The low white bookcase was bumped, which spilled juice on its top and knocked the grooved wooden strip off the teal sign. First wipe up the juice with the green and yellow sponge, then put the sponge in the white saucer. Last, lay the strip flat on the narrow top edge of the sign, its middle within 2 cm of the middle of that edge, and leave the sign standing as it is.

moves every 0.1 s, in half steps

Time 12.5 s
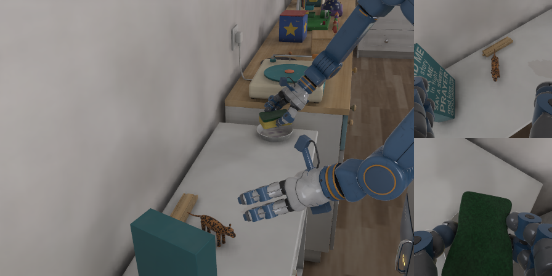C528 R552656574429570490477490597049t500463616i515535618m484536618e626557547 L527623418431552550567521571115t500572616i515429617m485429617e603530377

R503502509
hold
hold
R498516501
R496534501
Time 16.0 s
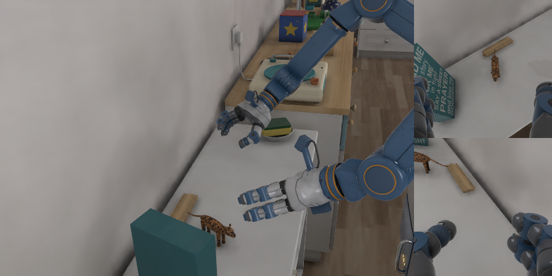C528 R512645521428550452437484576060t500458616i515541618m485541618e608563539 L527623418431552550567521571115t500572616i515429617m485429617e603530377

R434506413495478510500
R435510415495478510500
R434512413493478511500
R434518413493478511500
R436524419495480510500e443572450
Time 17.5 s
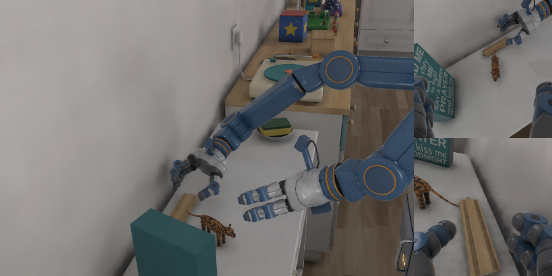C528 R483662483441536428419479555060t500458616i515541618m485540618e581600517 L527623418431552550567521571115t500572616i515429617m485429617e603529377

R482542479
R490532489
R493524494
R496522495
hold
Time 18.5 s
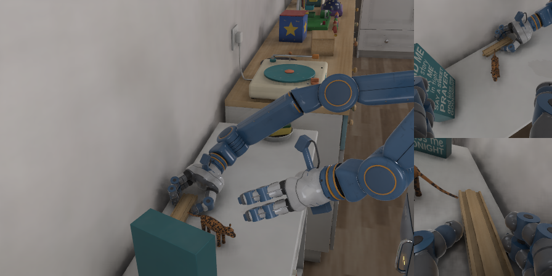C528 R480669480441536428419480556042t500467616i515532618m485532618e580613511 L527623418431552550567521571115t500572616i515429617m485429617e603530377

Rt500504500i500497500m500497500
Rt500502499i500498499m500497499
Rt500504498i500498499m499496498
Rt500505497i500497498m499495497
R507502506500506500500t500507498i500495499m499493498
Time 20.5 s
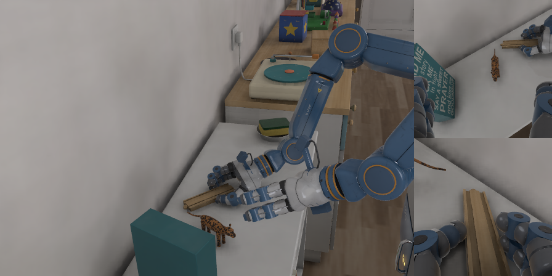C528 R501669491409536477468478592034t500471616i515523616m485531618e590590531 L527623418431552550567521571115t500572616i515429617m485429617e603530377

Rt500498500i500503500m499502500
Rt500497500i500504500m500503500
Rt500492500i500510501m500507499
Rt500487500i500512501m500509499
Rt500486500i500511501m500506499
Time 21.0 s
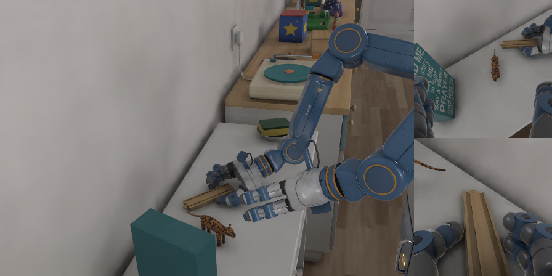C528 R501669491409536477468479592044t500466615i515531617m485536618e590590532 L527623418431552550567521571115t500572616i515429617m485429617e603530377

Rt500487500m500503500
Rt500489500
hold
hold
Rt500494501i500501500
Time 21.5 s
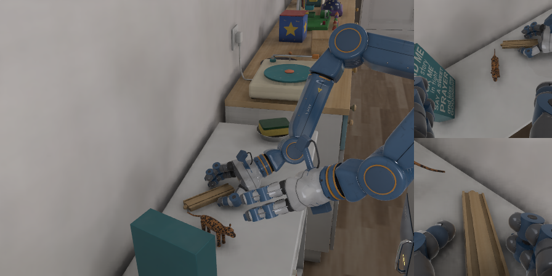C528 R501669491409535477469479593058t500457615i515538617m485539618e590589532 L527623418431552550567521571115t500572616i515429617m485429617e603530377

Rt500495501
hold
Rt500496501
R504498499t500497501 L496502508500496500500t500497500i500504500m500504500
R508474499 L490506531501488502500t500491500i500510500m500510500
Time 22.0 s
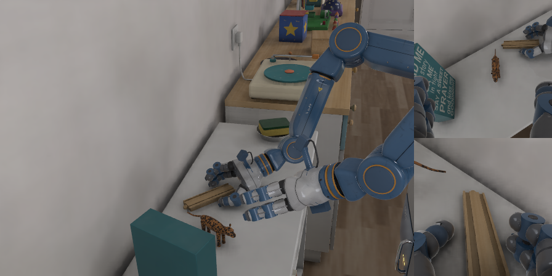C528 R502668491410536477468479592061t500455616i515538617m485539618e591589532 L526624420430552549566521573115t500570616i515431618m485431618e602530377

R514450510500500500500t500499501 L485512557503478503500t500488500i500512500m500512500
R524440532499500498500t500504500 L482518573503470503500t500489500i500511500m500511500
R535444553t500505500 L480522580501466504500t500489499i500511499m500511499e439512589
R541450572499502498500e560452548 L477522583500464506500t500489500i500511500m500511500
R547458583499502496500e568460552 L478522585500464506500t500489500i500511500m500511500
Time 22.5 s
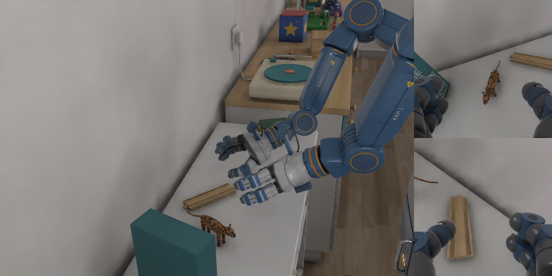C528 R510653504410537478469480593057t500459616i515538617m485539618e601575539 L520629441417548527541521589083t500554616i515448617m485448617e588533396

R550466588499502496500e574464552 L477524587500462506500t500488500i500512500m500512500
R550468590497502497500e576472549 L476526590500462506500t500489500i500512500m500512500
R551472592497502497500e579478546 L476528592500462506500i500507500m500507500
R550472590499502496500e582482542 L477528589501462508500t500495499i500504499m500504499
R552472590499502496500 L477528587501462508500t500498500i500502500m500502500
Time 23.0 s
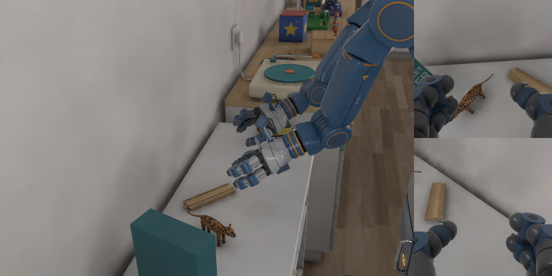C528 R523646527411540479470483594057t500459616i515538617m485539618e622567552 L514636462410543499510522597061t500542616i515459617m485459617e580545430

R551472592499502496500 L476528586500462506500t500498500i500502500m500502500
R550474590 L478532585500462504500t500491498i500508499m500508499
R550476590499500496500e581502528 L480536584500462506500t500498500i500502500m500502500
R550476590499502496500 L480542580500464506500t500495499i500504499m500504499
R550476588497502497500 L479544571498466505500t500502501i500499501m500499501
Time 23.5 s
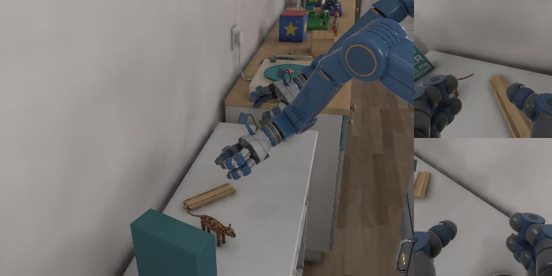C528 R538638555412543480472485595057t500459616i515538617m485539618e643565559 L507647488415538464470523593051t500537615i515464617m485464617e578569456

R548476585497500497500 L482544556498470505500i500499500m500499500
R551478586499502496500 L489540540500476504500
R545480577499502496500 L496522523501486502500
R535484562 L496506508501496502500
R519490534
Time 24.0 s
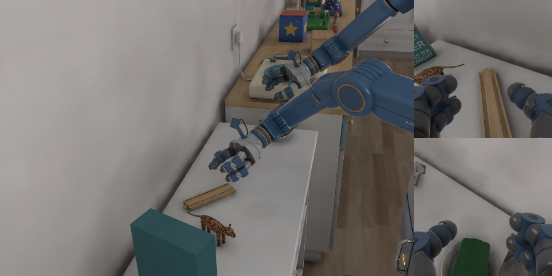C528 R549633575413545481472487595057t500459616i515538617m485539618e648558556 L504654495421536450456523587054t500539616i515463617m485463617e579592466

hold
hold
hold
hold
L489512493
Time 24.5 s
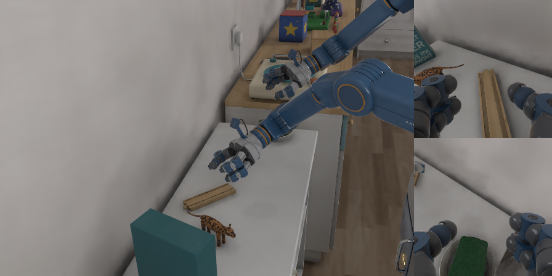C528 R550633575413545481472487595057t500459616i515538617m485539618e648558556 L504654495421536451456523587054t500539616i515463617m485463617e579592466

L477530485500502500500
L469544479
L467550480500504500500
L476544486
L486532492
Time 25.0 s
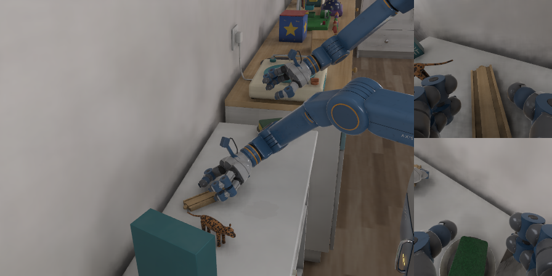C528 R549633575413545481472487595057t500459616i515538617m485539618e648558556 L497666490420536452458523588054t500539616i515463617m485463617e576601464

R503498501 L494524496
L497520497
L499512496
hold
Lt500501500
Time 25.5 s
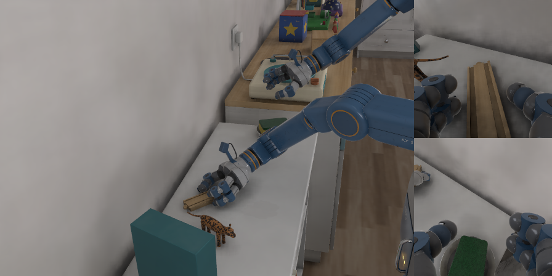C528 R550633575413545481472487595057t500459616i515538617m485539618e648558556 L496669490419535453458522588053t500538616i515463617m485463617e576605464

Lt500494500i500505500m500505500
Lt500489500i500511500m500511500
Lt500488500i500511500m500511500
L501506497t500488500i500512500m500512500
Lt500491500i500509500m500509500
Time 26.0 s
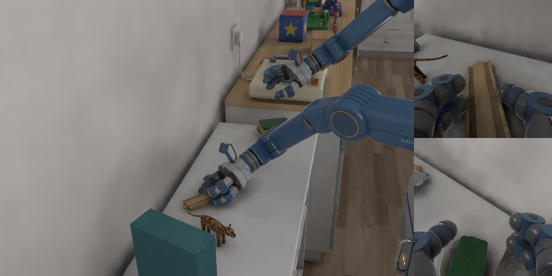C528 R550633575413545481472487595057t500459616i515538617m485539618e648558556 L496669490419535453458522588033t500528616i515473617m485471618e576605464

Lt500497498i500502499m499503499
Lt500493496i500503498m499507497
Lt500490494i500504497m499510495
L501496497
L501482497t500489495i500506498m499513495
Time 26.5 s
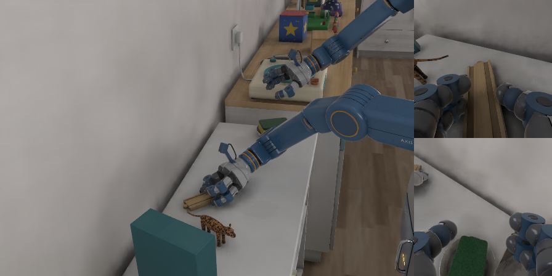C528 R550633576413545481472487595057t500459616i515538617m485539618e648558556 L496669490420536452458523588029t500526615i515478615m485470618e575605464

L502462499t500490496m500514495
L500442500t500495498i500500501m503511496
L501436502t500499500i500496501m505509497
L501444502i500496502
L500462500t500498500
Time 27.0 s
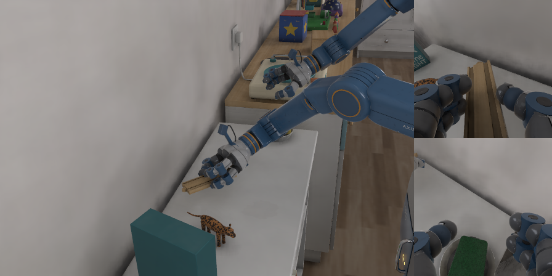C528 R550633576413545481472487595057t500459616i515538617m485539618e648558556 L496655490419536453458523588029t500526615i515479615m484471618e575593462

L501482497t500496499
hold
hold
hold
L498474488500508500500
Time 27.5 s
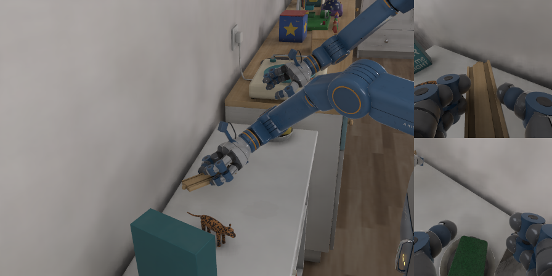C528 R550633576413545481472487595057t500459616i515538617m485539618e648558556 L496653489419536453459523588030t500527616i515478616m485471618e575591462

L495448474500518500500
L492430454500526500500t500495498
L490428438500530500500
L488432426500532500500
L487442418500530500500t500496499
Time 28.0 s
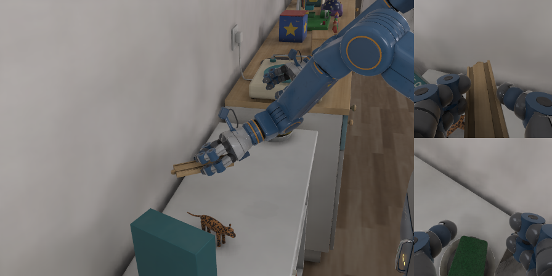C528 R550633576413545481472487595057t500459616i515538617m485539618e648558556 L493636476410535474481523595030t500527615i515478616m485471618e574562447

L485448414500530500500
L485452412499532498500
L485458407499532498500
L484460406502532499500t500495498
L483462406500532500500
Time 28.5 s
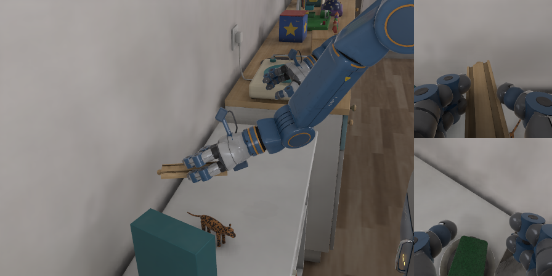C528 R550633575413545481472487595057t500459616i515538617m485539618e648558556 L489623449407536504513522597030t500527616i515478616m485471618e576543419

L483464406500532500500t500493497i500501499m502509497
L483468406500532500500t500492497i500502499m502510496
L483470406500532500500t500491497i500503499m502512496
L483472408501532502500t500491496i500503498m502513495
L484474410501532502500t500490496i500504499m502514495
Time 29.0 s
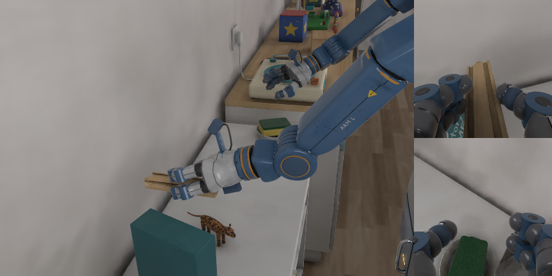C528 R550633575413545481472487595057t500459616i515538617m485539618e648558556 L485615423412536532541523588027t500525615i515480615m484471618e581539389

L483482414500530500500i500503499
L483490419500528500500t500490496m503515494
L483498425501526502500
L487514436501522502500
L492528454500516500500t500493497i500499500m503514495
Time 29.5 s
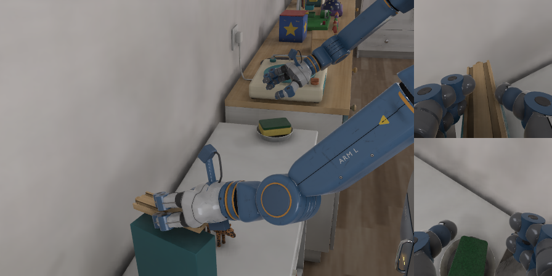C528 R550633575413545481472487595057t500459616i515538617m485539618e648558556 L482615404421536549559523578026t500525615i515483614m484470618e583545369

R500500500 L496530478500510500500t500497499i500496501m504511496
L499524492i500495502m504510497
L500514500t500497499
L500502500
hold
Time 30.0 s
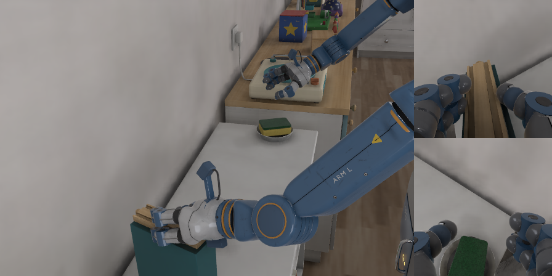C528 R550633575413545481472487595057t500459616i515538617m485539618e648558556 L481620401423536553562523575030t500526616i515478616m485471618e580549367

hold
Lt500497499m501506498
Lt500499500m500502500
Lt500501500m500499500
Lt500501500i500498500m500498500
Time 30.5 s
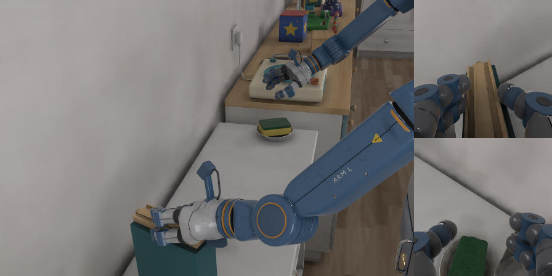C528 R550633575413545481472487595057t500459616i515538617m485539618e648558556 L481620401423536553562523575031t500528616i515478616m485469618e580549367

Lt500502500i500497500m501498500
Lt500503500i500496500m501498500
Lt500508499i500491500m500494499
L500500500t500508500i500490501m500494499
Li500491501m500496499
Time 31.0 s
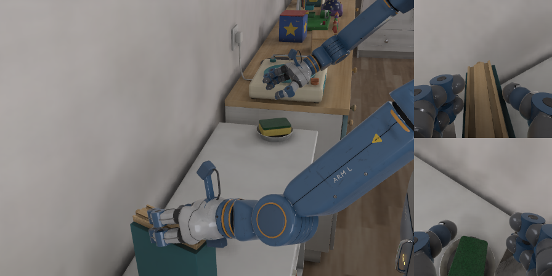C528 R550633575413545481472487595057t500459616i515538617m485539618e648558556 L481620401423536553562523575045t500535616i515470616m485464618e580549367

Lm500499500
Li500496501
hold
L502494499
L506476498
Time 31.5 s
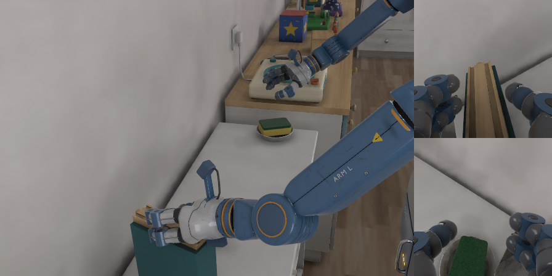C528 R550633575413545481472487595057t500459616i515538617m485539618e648558556 L481619401423536553562523575050t500537616i515465617m485464618e580549367

L512458498
L523448494499500496500
L538448488498498490500t500504500i500496500m500497500
L557452481496496482500t500509500i500491500m500491500
L573458478494496477500t500511500i500489500m500489500
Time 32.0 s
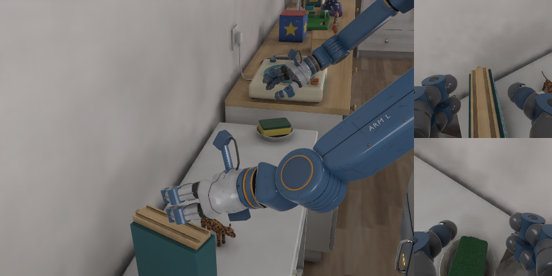C528 R550633575413545481472487595057t500459616i515538617m485539618e648558556 L492606398426544550563519576058t500541616i515461618m485460618e593538369

L576460476493496475500
L573466478494496477500
L557474481495498481500
L538484488497498486500
L519492493497500492500
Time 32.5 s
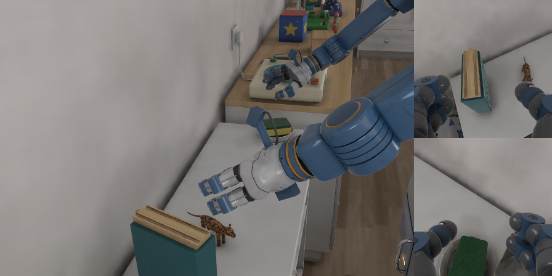C528 R550633575413545481472487595057t500459616i515538617m485539618e648558556 L507598393433558546563512577071t500548616i515454618m485453618e610528373

L506498498
hold
hold
hold
hold
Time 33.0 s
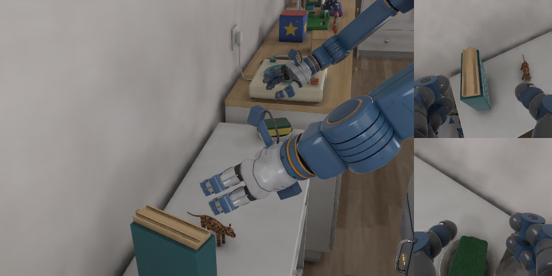C528 R550633575413545481472487595057t500459616i515538617m485539618e648558556 L507598393434559546563512577072t500548616i515454618m485453618e610528373

hold
hold
hold
hold
hold
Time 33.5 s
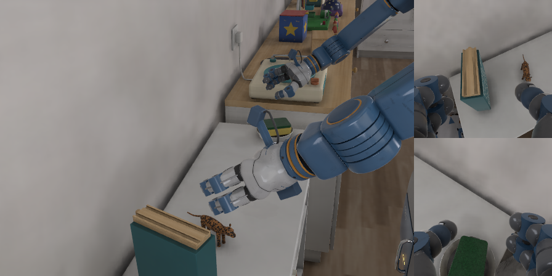C528 R550633575413545481472487595057t500459616i515538617m485539618e648558556 L507598393434559546563512577072t500548616i515454618m485453618e610528373

hold
hold
hold
hold
hold
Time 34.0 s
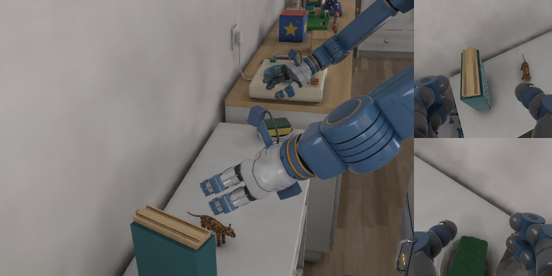C528 R550633575413545481472487595057t500459616i515538617m485539618e648558556 L507598393434559546563512577072t500548616i515454618m485453618e610528373

done
